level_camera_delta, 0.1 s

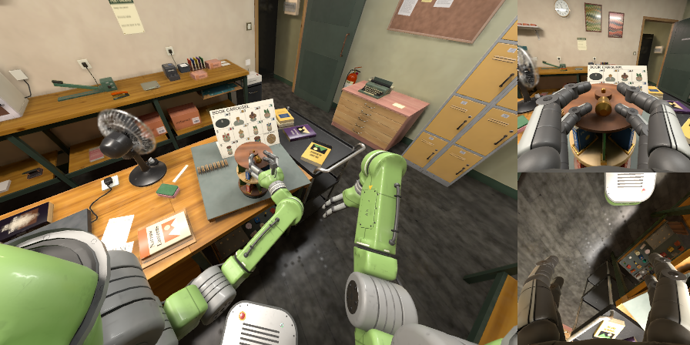R 319 574 307, 0 100 0, -98 0 17, 126, tips 18 -74 147, 18 74 147, -18 74 147, -18 -74 147. L 2 477 504, -38 -2 93, 93 1 38, 36, tips 18 26 147, 18 -26 147, -18 -26 147, -18 26 147. Base. Head 10 48. Camera 791, 0 75 67, 100 0 0

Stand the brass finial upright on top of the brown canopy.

R500500500 L500500500500500500493t500494500i500504500m500504500r500496500 B500500500
